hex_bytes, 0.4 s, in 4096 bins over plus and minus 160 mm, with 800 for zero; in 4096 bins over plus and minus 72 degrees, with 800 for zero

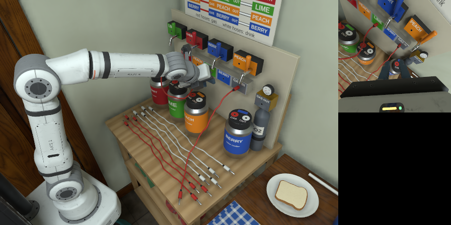R 98 550 758, 53 68 51, 84 -48 -24, 26. Base. Camera 966, -6 67 74, 100 9 0

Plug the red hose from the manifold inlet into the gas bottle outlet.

4DB5564F69416FD369C2C800800800
